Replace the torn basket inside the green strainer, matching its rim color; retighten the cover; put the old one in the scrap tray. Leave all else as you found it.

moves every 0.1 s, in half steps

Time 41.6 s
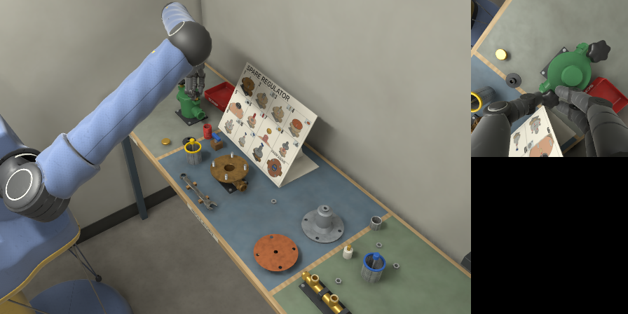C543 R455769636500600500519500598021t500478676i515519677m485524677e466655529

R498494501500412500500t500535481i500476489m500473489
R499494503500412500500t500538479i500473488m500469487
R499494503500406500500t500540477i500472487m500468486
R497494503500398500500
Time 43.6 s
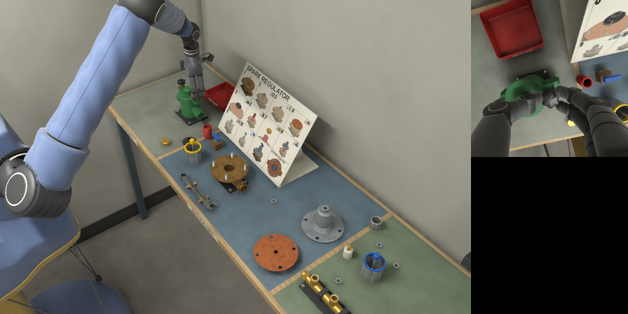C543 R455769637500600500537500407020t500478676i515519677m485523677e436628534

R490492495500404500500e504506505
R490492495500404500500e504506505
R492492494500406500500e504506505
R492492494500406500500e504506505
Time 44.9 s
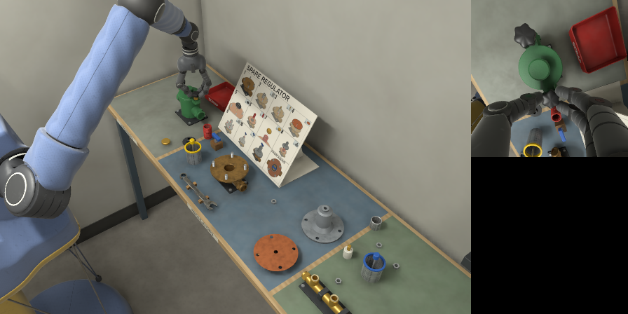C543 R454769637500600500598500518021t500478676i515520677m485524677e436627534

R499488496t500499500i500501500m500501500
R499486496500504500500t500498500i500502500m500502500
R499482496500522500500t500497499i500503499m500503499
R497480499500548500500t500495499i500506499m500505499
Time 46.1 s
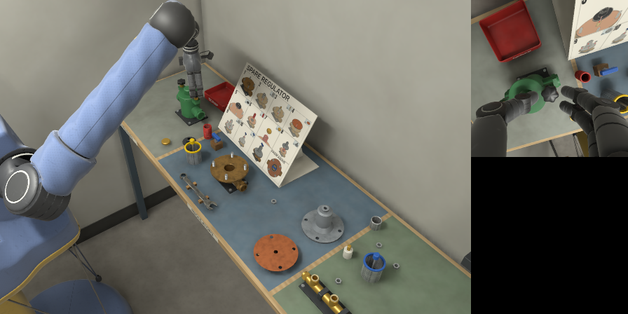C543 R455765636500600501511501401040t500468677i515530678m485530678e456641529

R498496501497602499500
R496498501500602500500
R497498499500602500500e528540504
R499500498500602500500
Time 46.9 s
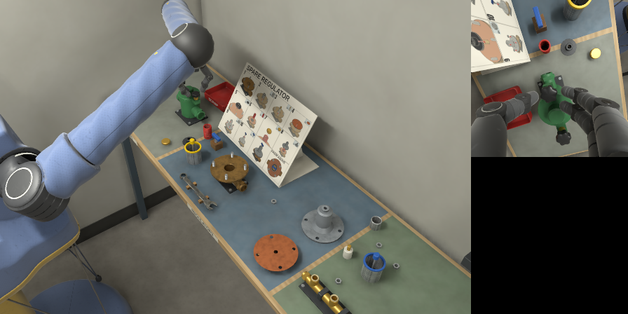C543 R455765636500600501401500485039t500468677i515530678m485530678e467656529

R497498499500598500500
R496496499500598500500
R496498499500598500500e513532506
R496498499498598501500
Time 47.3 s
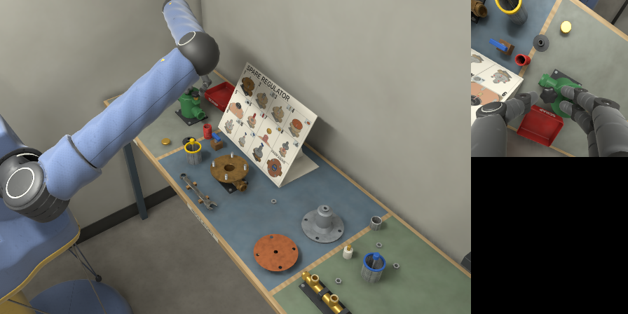C543 R455765636500600500417500556039t500468677i515530678m485530678e471662529

R496496499500598500500
R497498499500598500500e512528505
R497498499500594500500
R496498501500588500500e502514508
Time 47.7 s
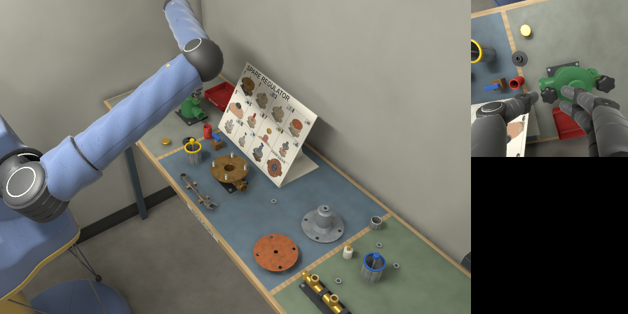C543 R455765636500600500474500597039t500468677i515530678m485530678e473667529

R496498499500586500500
R496496499500586500500e495494504
R496498501500586500500e491488505
R496500501500580500500e489482504
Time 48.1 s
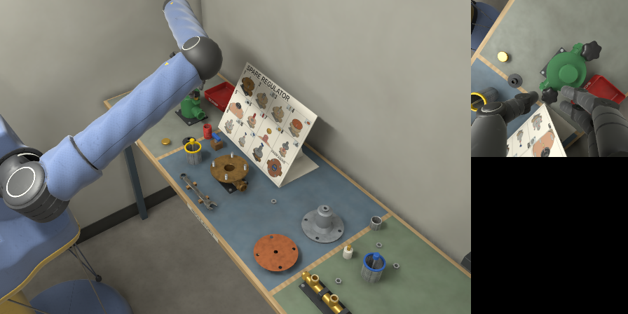C543 R455765636500600500537500593039t500468677i515530678m485530678e472666529

R496508499500572500500e484474503
R497506499500548500500e486476502
R497500499500520500500
hold
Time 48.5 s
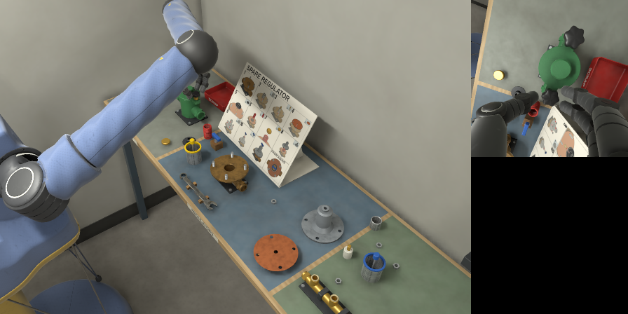C543 R455767636500600500562500578039t500468677i515530678m485530678e470661529

hold
R498504501t500505500i500495500m500495500e497500503
R498508501e492492502
R496506499t500505500i500495500m500495500e490490503
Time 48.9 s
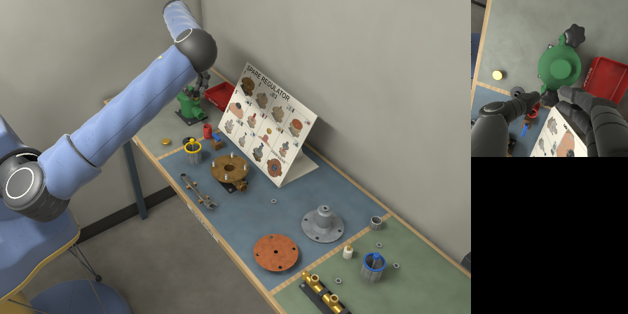C543 R455768636500600500562500578032t500472677i515526678m485526678e469660529

R497502499t500505500i500494500m500495500e493492504
Rt500505500i500495500m500495500e495496504
R498496501500498500500t500499500i500494500m500495500
R496496501500484500500t500501500i500499500m500499500
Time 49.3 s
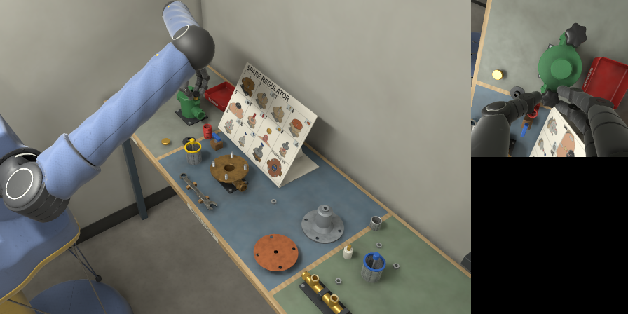C543 R455768636500600500561500580027t500473677i515523679m485523678e468658529

R496496501502466499500t500517494i500487496m500488496
R496496499502438499500t500533484i500476489m500477490
R497496499500414500500t500543476i500467484m500468485e481476506
R498496501500410500500
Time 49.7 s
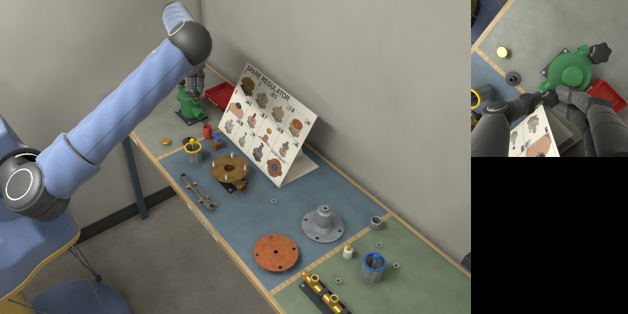C543 R455769636500600500514500599021t500477676i515521678m485521677e466654529

R498494501500414500500e487488506
R498494501500412500500
R499494503500404500500
R497494503500398500500e471468509
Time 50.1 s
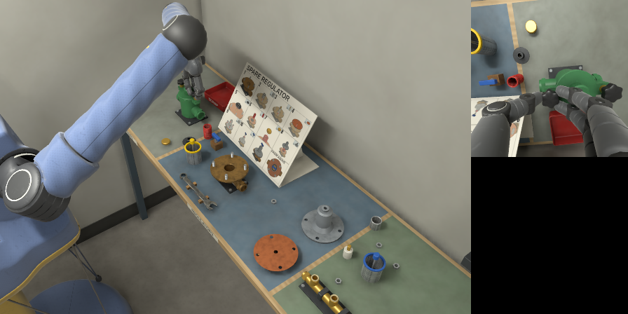C543 R455769636499600500448500585021t500477676i515521678m485520677e463650529

R497494503502398499500
R497494503502396499500e467466508
R497494503500396500500
R495494504499396498500
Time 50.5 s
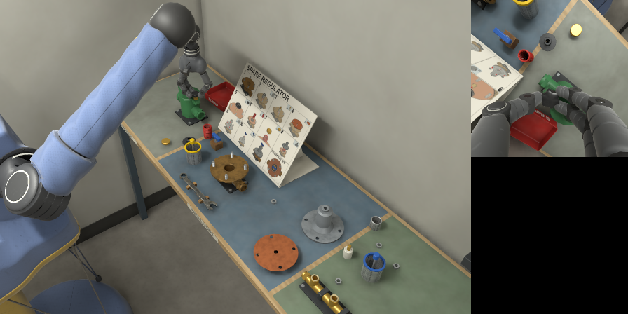C543 R455769636500600500403500524021t500477676i515521678m485520677e455642530

R495494504502396499500e461468510
R495494504502396499500
R492494502500396500500
R492492502500396500500
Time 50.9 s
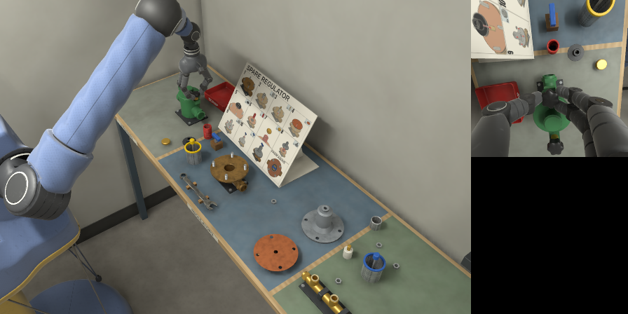C543 R456769636500600500414500449021t500477676i515521678m485520677e447635532

R492492502500396500500e456472514
R492492501502398499500e452472515
R492492501502402499500e460480513
R492492501500404500500e478492511
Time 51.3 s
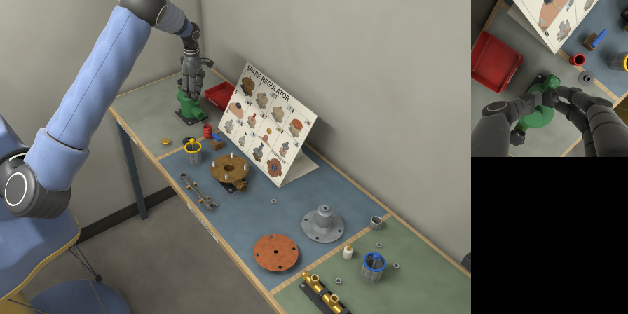C543 R456769636500600500473500404021t500477676i515521678m485520677e437628534

R491492499500404500500e494500508
R491492499501406502500e501504504
R491492499501406502500e503506503
R493492498500406500500e503506503
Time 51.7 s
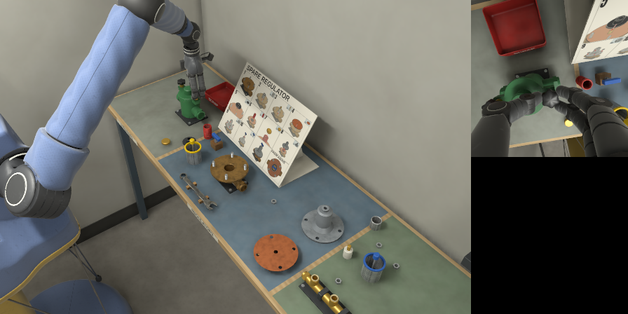C543 R455769637500600500543500410021t500477676i515521678m485520677e436627535

R493492498500406500500e503506503
R492492496500406500500e503506503
R492492496500404500500e505506503
R494492496500406500500e505506503
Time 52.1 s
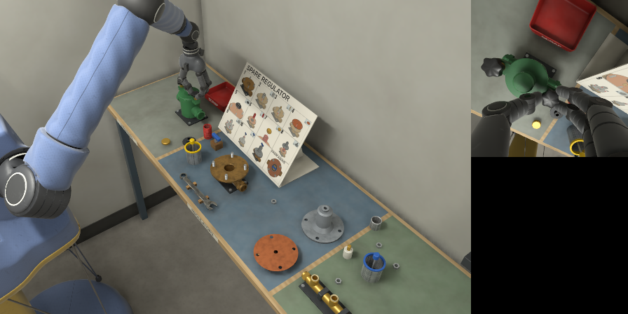C543 R455769637500600500592500460021t500477676i515521678m485520677e436627534

R494492496500406500500e504506505
R495492497500406500500e504506505
R497492497500418500500e504506505
R497492497499454503500e504508505
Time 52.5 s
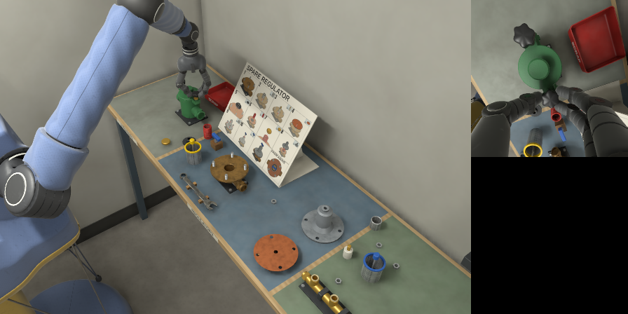C543 R455769636500600500598499521021t500477676i515521678m485520677e436627534

R497492497498486501500e504508505
Re504506505
hold
Rt500528488i500478491m500479492
Rt500507498i500494499m500495499
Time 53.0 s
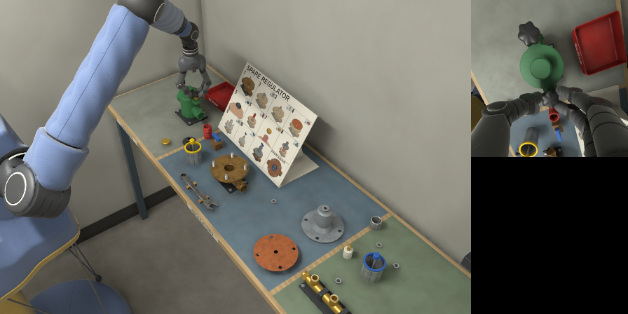C543 R455769636500600500597500524021t500477676i515521678m485521677e436627534

R497490497t500499500i500501500m500501500e515512500
R497488499t500498500i500502500m500502500e515512500
R499488498500508500500t500497499i500502499m500502499e511510501
R496486501500528500500t500495499i500505499m500506499e513510500
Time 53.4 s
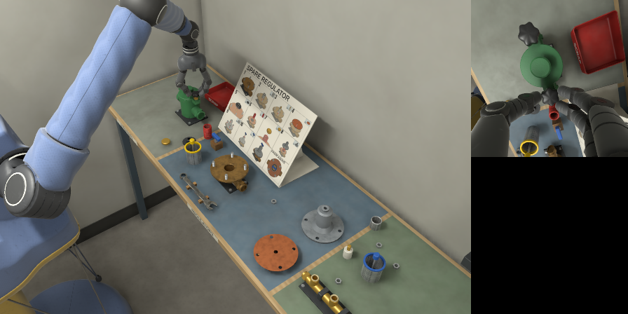C543 R455767636500600500598500522027t500474676i515524678m485523678e438628533

R496486501500552500500t500493500i500507499m500507500e522516497
R498490501500578500500t500495501i500506500e532526496
R498496501500598500500t500498501e541536497
R498498501500606500500
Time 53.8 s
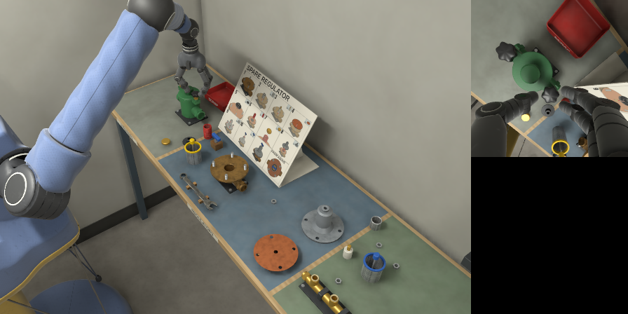C543 R455765636500600500595500467039t500468676i515530678m485529678e444632531

R496496501500606500500m500501500
R496498501500606500500
R496498501500606500500
R498498501500606500500e533538504
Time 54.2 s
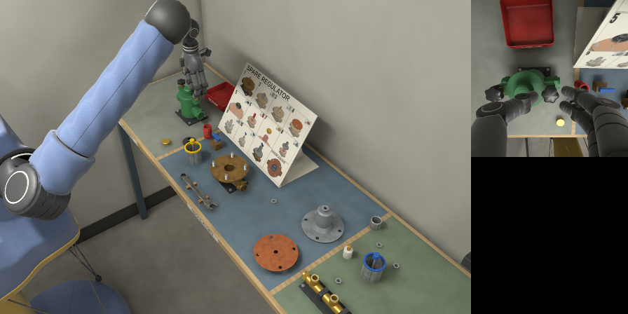C543 R455765636500600501542501409039t500468677i515531678m485530678e454640529

R498498501498606501500
R498498501498604501500
R497500499499602498500
R497498499499600498500
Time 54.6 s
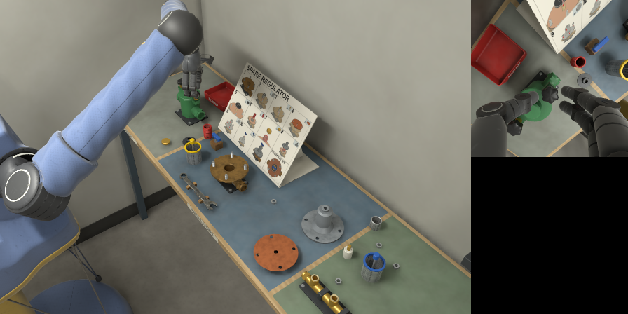C543 R455765636500600500465500406040t500468677i515531678m485530678e461647529

R496496499500600500500e521534506
R496498499500602500500
R497496499500602500500
R498498501498602501500
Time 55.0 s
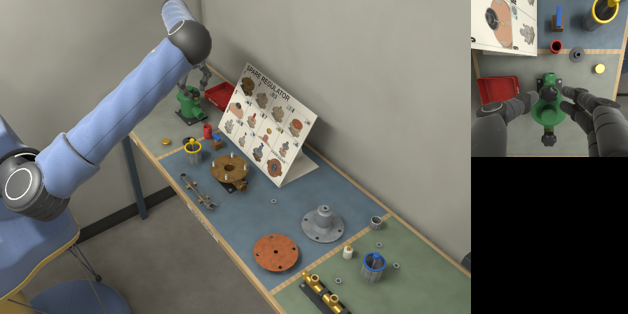C543 R455765636500600501410500456040t500468677i515531678m485530678e467655528

R498498501498600501500e514534510
R496500499499598498500
R496496499499598498500
R496498499500598500500e513530506
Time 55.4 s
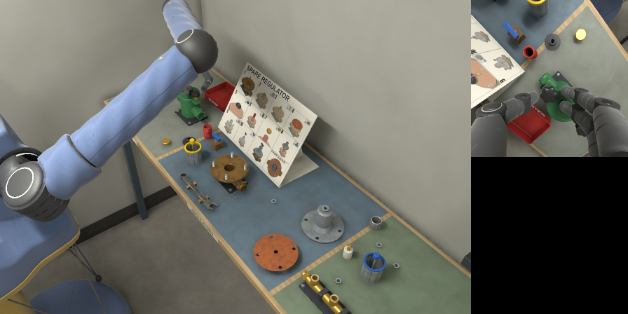C543 R455765636500600500404500529040t500468677i515531678m485530678e470661529

R497498499500596500500
R497498499500596500500
R496498499500596500500e510530505
R496498501500596500500
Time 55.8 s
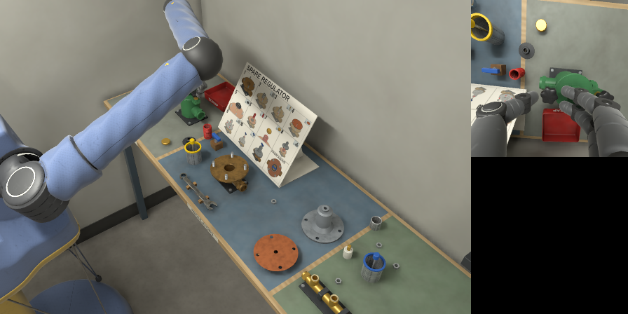C543 R455765636500600500448500586040t500468677i515531678m485530678e473667529

R496498501500590500500e502512506
R496498499500586500500e497500505
R494494500500586500500e490486503
R496498499500586500500
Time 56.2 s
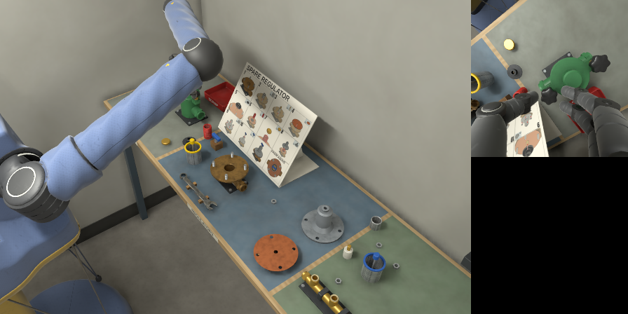C543 R455765636500600500513500599040t500468677i515531678m485530678e472666529

R497498499500582500500e501506504
R497506499500574500500e491486505
R496508501500560500500e482470504
R496504499500534500500e488482502
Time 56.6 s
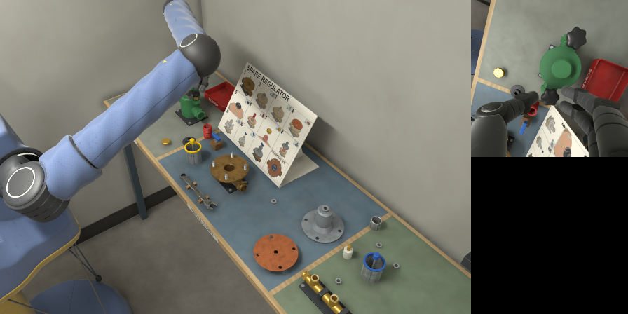C543 R455767636500600500563500578040t500468677i515531678m485530678e471663530

hold
hold
hold
R498502501t500505500i500495500m500496500e497500505
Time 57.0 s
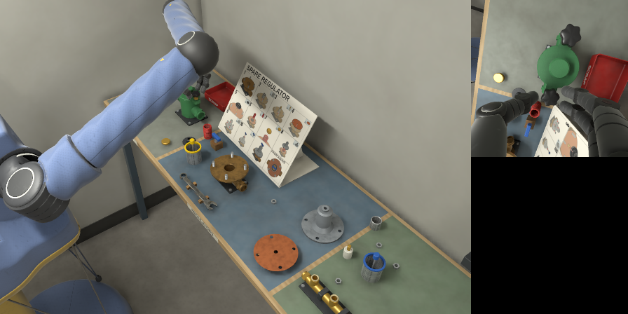C543 R455767636500600500566500575040t500468677i515531678m485530678e470662529

R498504501e493492504
R498504501t500505500m500496500e491490505
Rt500505500i500495500m500496500e493492504
Rt500499500i500496500m500496500
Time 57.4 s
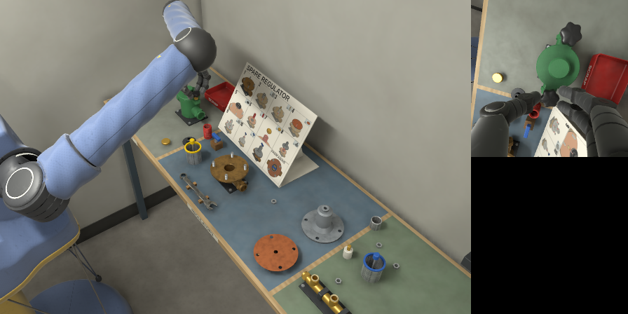C543 R455768636500600500566500575030t500473677i515525678m485526678e469659529

R496498499500498500500t500499500i500496500m500496500
R497498499500484500500i500496500m500496500
R498498501500466500500i500496500m500496500
R496496501500438500500i500496500m500501500e485482505
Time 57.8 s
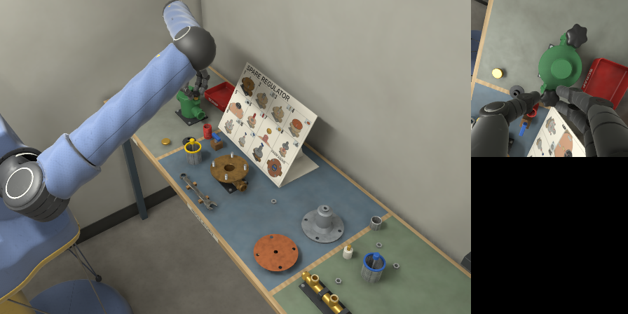C543 R455768636500600500556500583027t500472677i515521678m485522678e468658529

R496496499500414500500i500495500
R497496499502408499500t500507498i500496499m500496499e480472502
R499498498502412499500t500523491i500483493m500482494e488484502
R499496498500412500500t500537482i500472487m500470488
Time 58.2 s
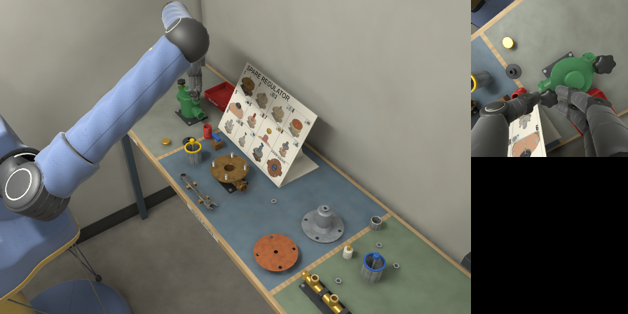C543 R455768636500600500495500600024t500474676i515520678m485521678e464652529

R499496498500406500500t500540478i500467484m500467485
R498494501500400500500t500539479i500467484
R498494501499400498500t500539479e470470510
R499494503499400498500
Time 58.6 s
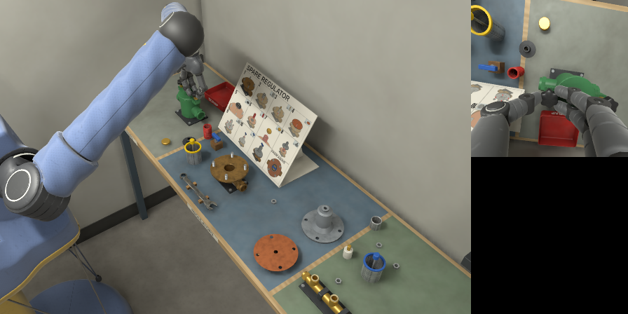C543 R455768636500600500429500571021t500476675i515518678m485520677e460647530

R499494503500396500500e465468509
R499494503500394500500
R499494503502394499500e462468512
R499494503502394499500
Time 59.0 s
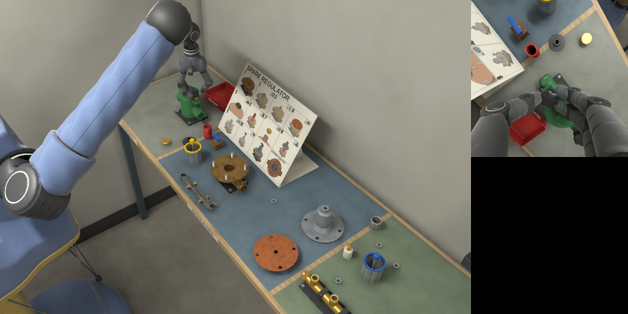C543 R455768636499600500400499500021t500476675i515518678m485520677e452639531

R497494503501394497500
R497494503499394498500e455470517
R495494504500394500500
R495494504502396499500e452472515
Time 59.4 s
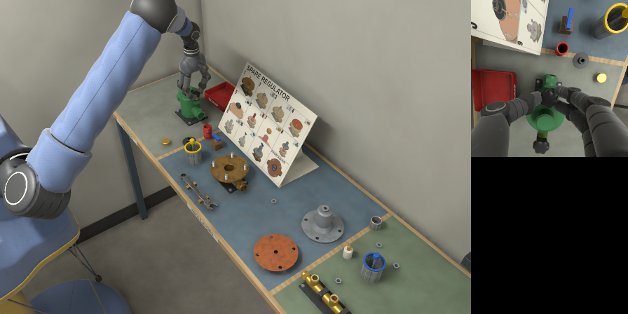C543 R455768636500600499430499428021t500476675i515518678m485520677e443632533

R495494504502400499500
R494494502502402499500e470488512
R494494502500402500500e490498507
R494494502500404500500e499504504
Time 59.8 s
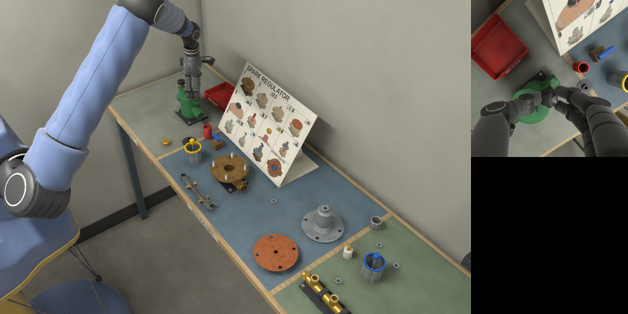C543 R455768636500600500498500400021t500476675i515518678m485520677e436628535

R492494502502404499500e503504503
R492494501502404499500e505504503
R492494501500404500500e505506503
R492494501500402500500e505506503
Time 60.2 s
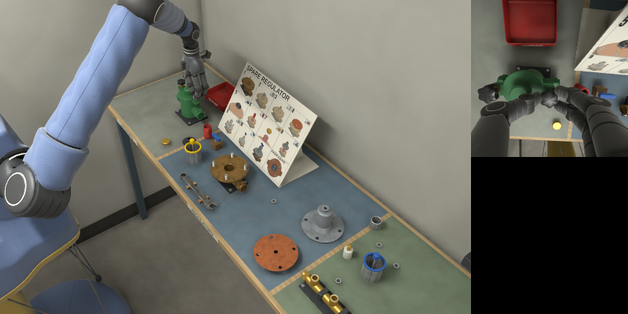C543 R455768636500600500564500423021t500476675i515518678m485520677e436627535

R493494498501402502500e505506503
R493494498501404502500e505506503
R493494498500404500500e505508503
R493494498500404500500e505508503
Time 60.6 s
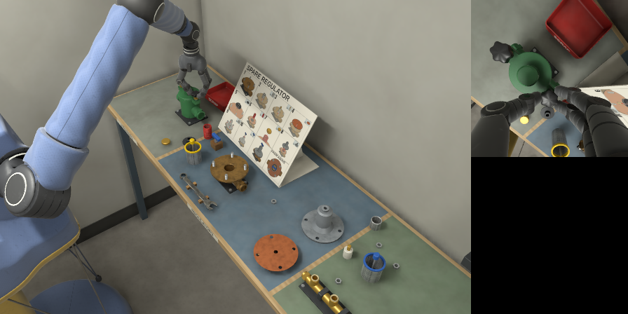C543 R455768637500600500599500486021t500476675i515518678m485520677e436627534

R495494497501410502500m500467484e505506503
R495494497501444502500
R495494497500480500500e506508504
hold
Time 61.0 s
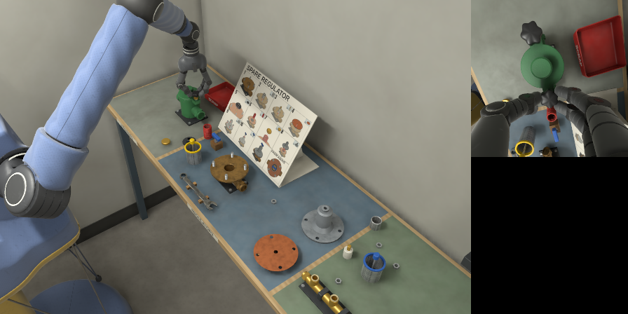C543 R455768637500600500596499529021t500476675i515518678m485520677e436627534

hold
R495492497t500530486i500475489m500475489
Rt500511496i500491497m500491497e515512501
R495490497t500499500i500501500m500501500
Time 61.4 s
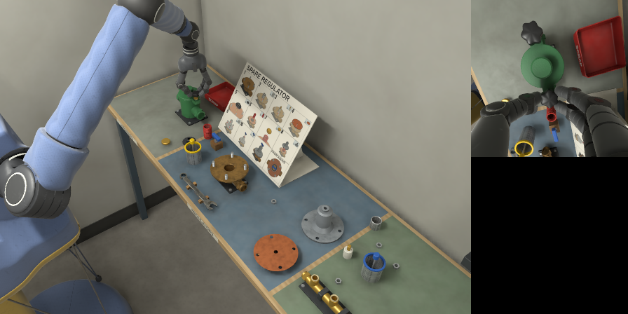C543 R455768637500600500596499529022t500476675i515519678m485521678e437627534

R495486497498506501500t500498500i500502500m500502500
R495484497498524501500t500497500i500502500m500502500
R496484499500546500500t500496500i500502499m500503500
R498490501500574500500t500494500i500508499m500508500
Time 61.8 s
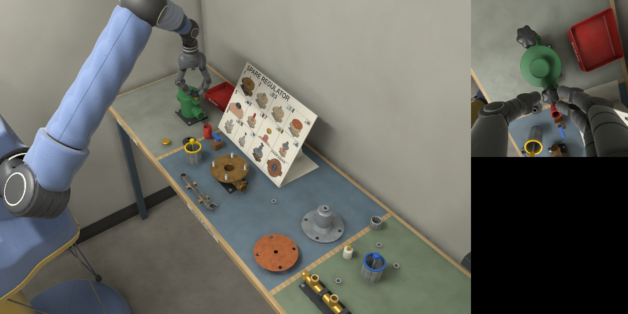C543 R455766636500600500599500512029t500472676i515523678m485523678e439628532

R499496503500596500500t500497500m500507500
R499498503500606500500t500498501i500506500
R496498501500606500500
R496498499500606500500
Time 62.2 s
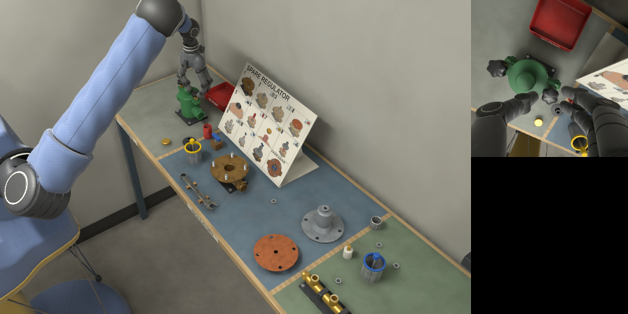C543 R455765637500600500580501441039t500468676i515530678m485530678e449635530

R496498499499606498500
R498496501499606498500
R498498501500606500500e531540505
R498498501500604500500
